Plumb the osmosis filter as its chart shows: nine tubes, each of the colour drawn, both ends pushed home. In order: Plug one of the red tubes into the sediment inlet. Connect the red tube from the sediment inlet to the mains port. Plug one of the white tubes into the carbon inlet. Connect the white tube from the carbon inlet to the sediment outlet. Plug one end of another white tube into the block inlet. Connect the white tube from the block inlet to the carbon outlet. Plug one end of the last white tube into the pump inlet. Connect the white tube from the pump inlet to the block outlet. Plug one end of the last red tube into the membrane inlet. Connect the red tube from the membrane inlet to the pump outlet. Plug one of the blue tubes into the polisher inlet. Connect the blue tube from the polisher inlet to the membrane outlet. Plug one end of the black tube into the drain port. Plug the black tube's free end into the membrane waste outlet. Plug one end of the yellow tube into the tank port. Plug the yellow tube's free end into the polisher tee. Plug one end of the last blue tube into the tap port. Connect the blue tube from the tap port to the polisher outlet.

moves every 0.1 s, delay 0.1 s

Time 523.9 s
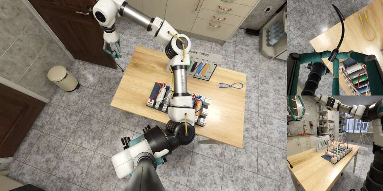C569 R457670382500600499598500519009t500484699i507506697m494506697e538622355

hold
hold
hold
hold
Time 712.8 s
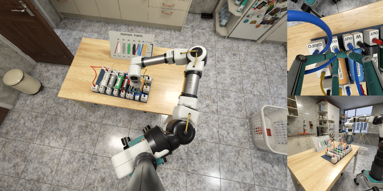C569 R484745352500600500442500582004t500493700i507506701m493505701e567641355

hold
hold
hold
hold
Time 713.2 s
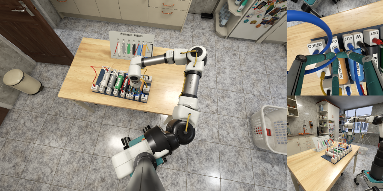C569 R484745352500600500442500582004t500493700i507506701m493505701e567641355

hold
Rm507495497
Ri493494497
Rt500506498m506495498
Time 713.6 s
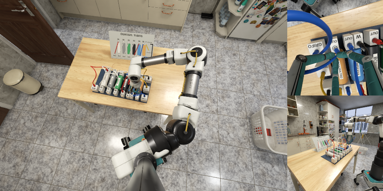C569 R484745352500600500442500582004t500493700i507506701m493505701e567641355

Ri494495497
Rm505496498
hold
hold
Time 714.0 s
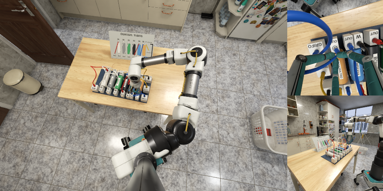C569 R484745352500600500442500582004t500493700i507506701m493505701e567641355

Rt500505499i494495498
hold
hold
hold
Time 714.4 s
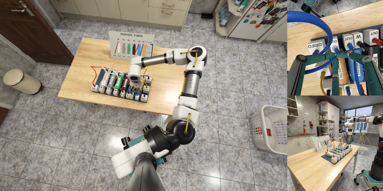C569 R484745352500600500442500582004t500493701i507506701m493505701e567641355

hold
hold
hold
hold
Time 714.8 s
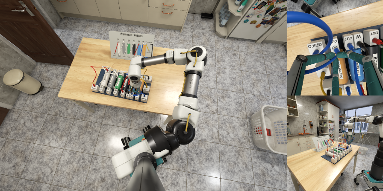C569 R484745352500600500442500582004t500493701i507506701m493505701e567641355

hold
hold
hold
hold
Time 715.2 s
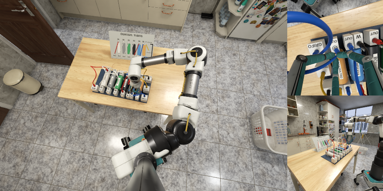C569 R484745352500600500442500582004t500493701i507506701m493505701e567641355

hold
hold
hold
hold
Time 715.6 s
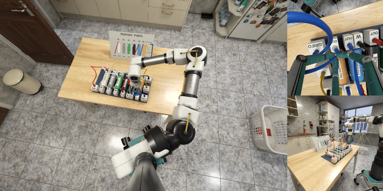C569 R484745352500600500442500582004t500493701i507506701m493505701e567641355

hold
hold
hold
hold
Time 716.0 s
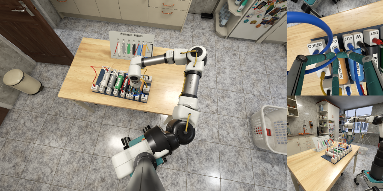C569 R484745352500600500442500582004t500493701i507506701m493505701e567641355

hold
hold
hold
hold
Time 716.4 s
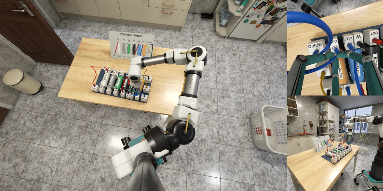C569 R484745352500600500442500582004t500493701i507506701m493505701e567641355

hold
hold
hold
hold
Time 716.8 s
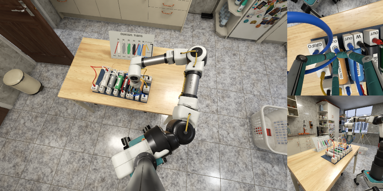C569 R484745352500600500442500582004t500493701i507506701m493505701e567641355

hold
hold
hold
hold
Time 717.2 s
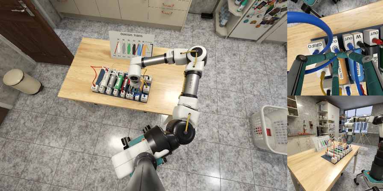C569 R484745352500600500442500582004t500493701i507506701m493505701e567641355

hold
hold
hold
hold
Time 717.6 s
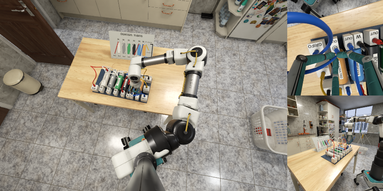C569 R484745352500600500442500582004t500493701i507506701m493505701e567641355

hold
hold
hold
hold
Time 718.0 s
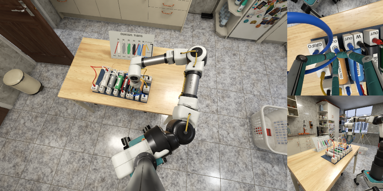C569 R484745352500600500442500582004t500493701i507506701m493505701e567641355

hold
hold
hold
hold
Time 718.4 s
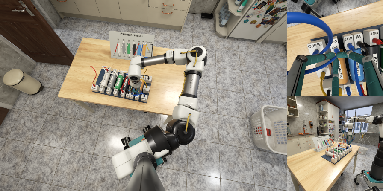C569 R484745352500600500442500582004t500493701i507506701m493505701e567641355

hold
hold
hold
hold
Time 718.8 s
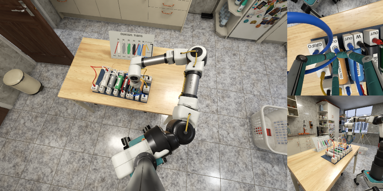C569 R484745352500600500442500582004t500493701i507506701m493505701e567641355

hold
hold
hold
hold
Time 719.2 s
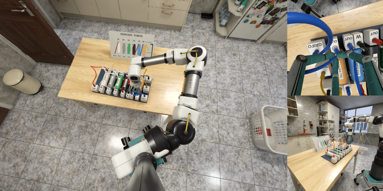C569 R484745352500600500442500582004t500493701i508506701m493505701e567641355

Rt500504498i495495497m504496498
Rt500501499i497497498m502497499
Rt500499499i500498498m500499499
Rt500498499m499499499
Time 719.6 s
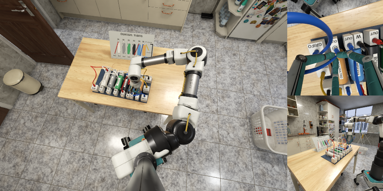C569 R484745352500600500442500582004t500493700i508506701m493505700e567641355

hold
hold
Ri500499500
hold
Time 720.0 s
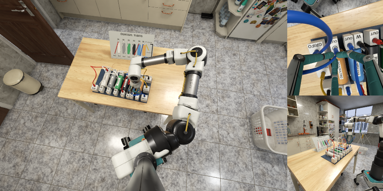C569 R484745352500600500442500582005t500491699i508504699m492504699e567641355

hold
R499501499
R499503499
R500506499
R500507498m501501500
R500507498
